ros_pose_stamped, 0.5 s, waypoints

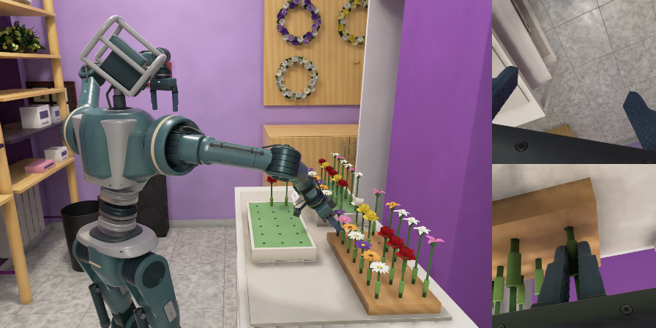R 471 -574 75, 36 -50 -78, 81 59 -1, 10. L 374 164 464, 0 0 -100, 0 100 0, 110. Base. Camera -700 -972 639, 80 54 -26, 56 -83 0
right_pose: {position: {x: 0.4713, y: -0.5742, z: 0.0753}, orientation: {x: 0.425, y: 0.843, z: -0.152, w: 0.292}}
right_gripper: {position: 0.0103}
left_pose: {position: {x: 0.3737, y: 0.1640, z: 0.4644}, orientation: {x: 0.000, y: 1.000, z: 0.000, w: 0.000}}
left_gripper: {position: 0.1100}
base: {forward: 0.0000, left: 0.0000, turn_left: 0.000}

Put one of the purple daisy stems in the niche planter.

right_pose: {position: {x: 0.4710, y: -0.5716, z: 0.1145}, orientation: {x: 0.425, y: 0.843, z: -0.152, w: 0.292}}
right_gripper: {position: 0.0000}
left_pose: {position: {x: 0.3739, y: 0.1640, z: 0.4643}, orientation: {x: 0.000, y: 1.000, z: 0.000, w: 0.000}}
base: {forward: 0.0000, left: -0.0001, turn_left: 0.000}
